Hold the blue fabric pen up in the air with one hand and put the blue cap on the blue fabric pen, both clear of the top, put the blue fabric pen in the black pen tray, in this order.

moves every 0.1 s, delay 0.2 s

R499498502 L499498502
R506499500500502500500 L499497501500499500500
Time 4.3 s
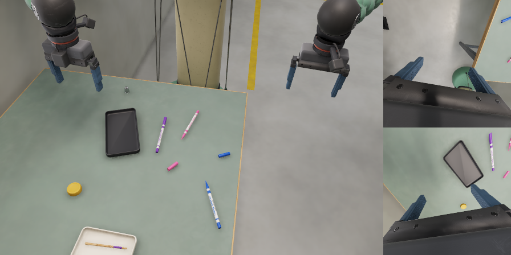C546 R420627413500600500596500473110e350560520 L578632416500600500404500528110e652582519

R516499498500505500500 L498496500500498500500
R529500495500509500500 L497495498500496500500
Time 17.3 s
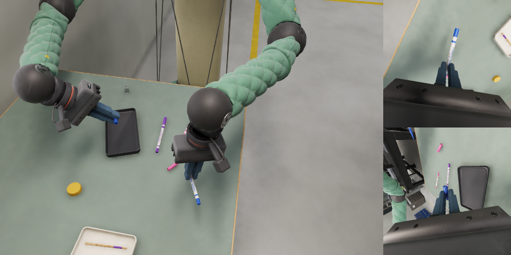C546 R445643397568570522433571480009e379615509 L491651359478597493406477475007e570622469

L453486517496499515500
L453487517496499515500
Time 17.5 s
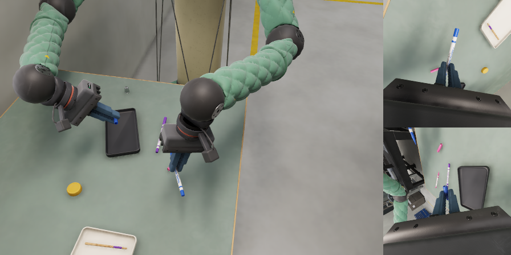C546 R446643397568570522433571480009e379615509 L481648362467594490410466474007e569626470

L454488518496499513500
L455490519497499511500
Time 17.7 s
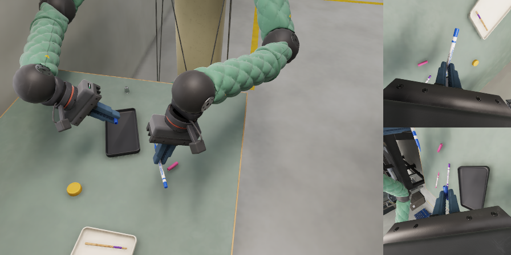C546 R446643397568570522433571480009e379615509 L471645366457589487414455475007e566630472

L461492517497499508500
L467494516498499506500
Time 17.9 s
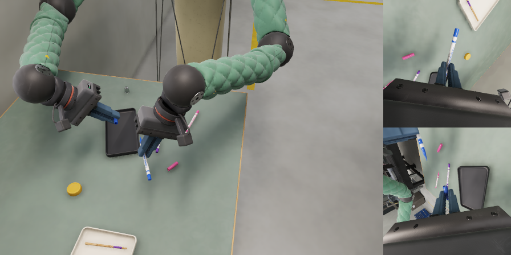C546 R445643397568570522433571480009e379615509 L462644370450585485418448475007e563634474

L477495513
L484497510e488499498
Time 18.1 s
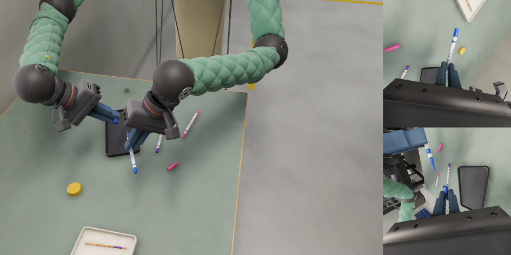C546 R445643397568570522433571480009e379615509 L455643373447583483421444475007e560637476

L492498506
hold
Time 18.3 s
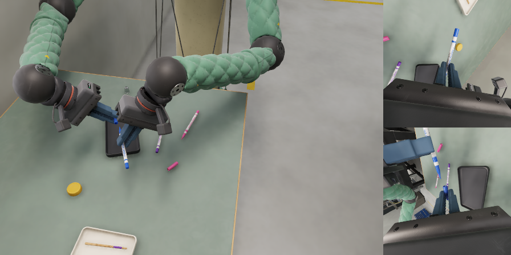C546 R445643397568570522433571480009e379615509 L451642375446582483421443475007e559637476

hold
hold
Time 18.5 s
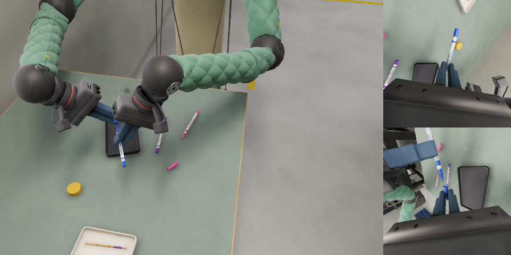C546 R445643397568570522433571480009e379615509 L451642375446582483421443475007e559637476

R501498499498501499500
R502498496497501499500
R502498494
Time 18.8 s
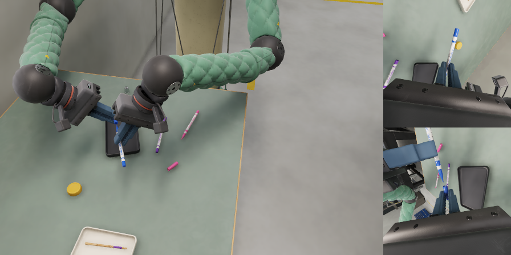C546 R445643397568570522433571480009e379615509 L451642375446582483421443475007e559637476

R503498493
R503499492
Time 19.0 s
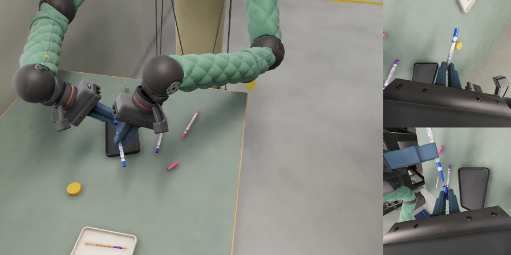C546 R446643396569570520433571479009e380615509 L451642375446582483421443475007e559637476

R503499492
R503498492
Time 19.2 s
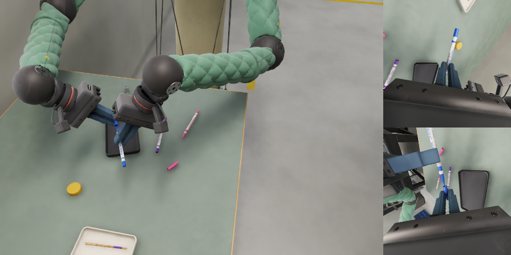C546 R447643394569570520433571478009e382613507 L451642375446582483421443475007e559637476

R503498492
R503498492
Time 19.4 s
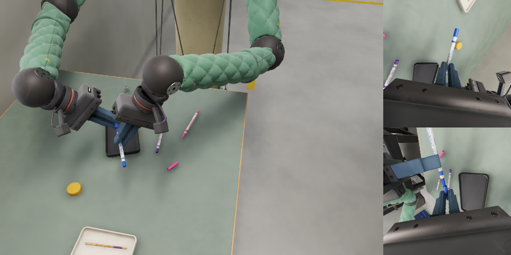C546 R447643392569570520433571479009e384612505 L451642375446582483421443475007e559637476

R503498491
R502498492
